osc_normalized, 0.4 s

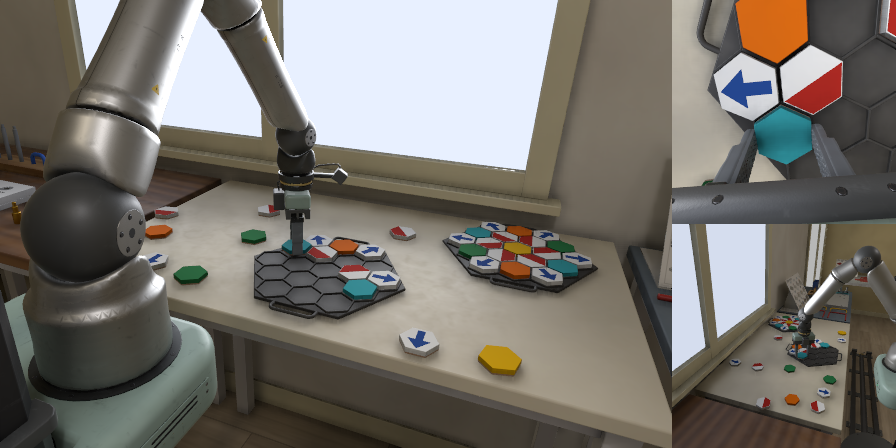R 511 -19 871, 0 0 -100, -87 -49 0, 53. Base. Camera -302 -412 1295, 86 33 -39, 37 -93 3

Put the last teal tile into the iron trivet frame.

[-0.002, 0.001, -0.029, -0.001, 0.003, -0.008, -0.24, 0.000, 0.000, 0.000]
